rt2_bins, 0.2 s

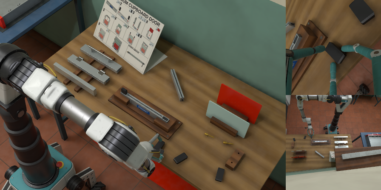R 349 -517 27, 69 5 -72, -72 -5 -69, 44, tips 0 -29 200, 24 14 200, -25 14 200. Base. Camera -391 -1022 1569, 48 38 -79, 62 -79 0

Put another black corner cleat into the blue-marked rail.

0 129 128 127 128 128 128 191 128 128 128 128 128 128 128 128 128 128 128 128
